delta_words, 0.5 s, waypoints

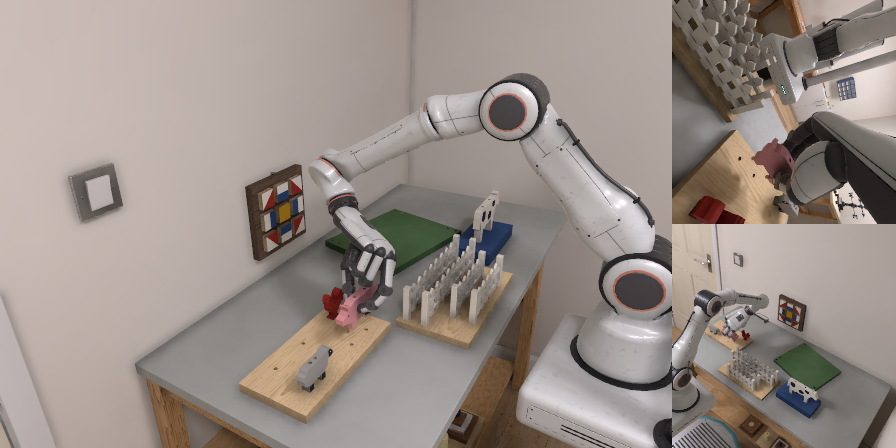R 23 585 887, -29 84 -46, 84 -1 -55, 12, tips 21 51 175, 33 84 178, 9 84 177, -15 60 80, -31 60 72. Base. Camera 1453, -2 41 91, 100 4 0

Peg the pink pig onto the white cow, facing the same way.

R right 39 up 61 away 44 tipnear 1 ccw 14 tipleft 27 close 12t504534485i498482493m499484492r500500500l501500500 B500500500
